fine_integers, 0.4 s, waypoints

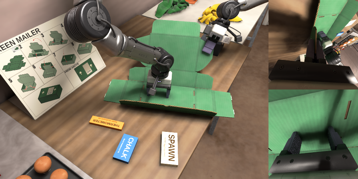R 249 -95 815, 0 0 -100, -42 -91 0, 70. L 186 140 948, 29 -50 -82, 79 -36 50, 3. Base. Camera 883 -360 1476, -71 18 -69, 26 97 -1
24861,-9451,81513,30662,-6708,-8,7015,18619,13967,94826,21872,12689,1,265,0,0,0

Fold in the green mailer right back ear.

24014,-8374,81307,31315,-2527,-6,7044,11875,12636,94792,19980,15410,990,50,-8,5,-1
